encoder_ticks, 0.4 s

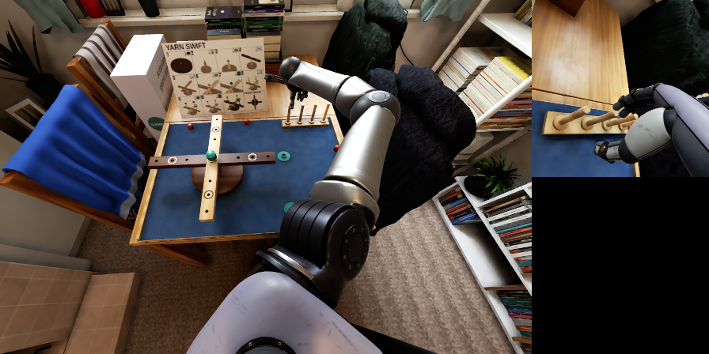R joints 136 86 32 72 60 70 -99, 398 -637 158, -1 1 -100, 6 -100 -1, 46, tips 12 10 104, 20 69 105, 6 69 105, -8 34 55. Torso joints 749. Base. Head -52 59. Camera 92 -56 665, 32 -40 -86, -78 -62 0
3590,3024,2411,2872,2732,2848,924,46,12,10,104,20,69,105,6,69,105,-8,34,55,749,0,0,2048,1460,2721

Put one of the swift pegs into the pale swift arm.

3505,2972,2383,2732,2834,2715,856,47,12,10,104,20,69,105,6,69,105,-8,34,55,749,0,0,2048,1460,2720
